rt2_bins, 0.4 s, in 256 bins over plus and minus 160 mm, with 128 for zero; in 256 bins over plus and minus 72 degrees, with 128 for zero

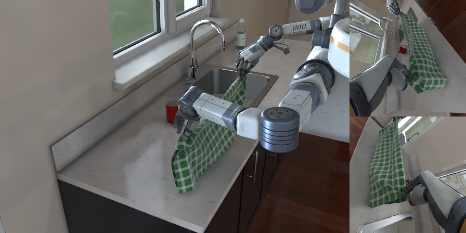R 401 -291 1146, 34 0 -94, 45 88 16, 0, tips 14 39 124, 21 52 126, 9 52 126, -13 47 122, -27 49 109. L 397 270 1144, 33 1 -94, -20 98 -6, 0, tips 16 -36 124, 22 -50 126, 8 -48 125, -12 -47 122, -28 -49 110. Camera -48 1151 1749, 43 -77 -48, -88 -47 -2

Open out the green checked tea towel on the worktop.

0 167 127 86 128 128 128 255 128 128 128 128 128 128 128 128 128 128 128 128 128 128 128 167 128 85 128 128 128 255 128 128 128 128 128 128 128 128 128 128 128 128 128 128 128
